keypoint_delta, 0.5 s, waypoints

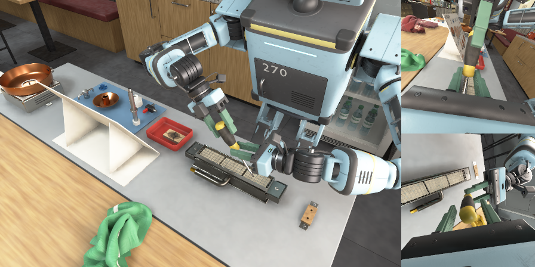R 64 556 628, 52 76 -38, 61 -65 -45, 56. L 103 601 599, -79 25 56, 58 0 82, 26. Base. Camera 802, -1 67 74, 100 1 0

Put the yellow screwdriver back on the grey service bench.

R429447552499501500499501500 L491499486491520476521520519
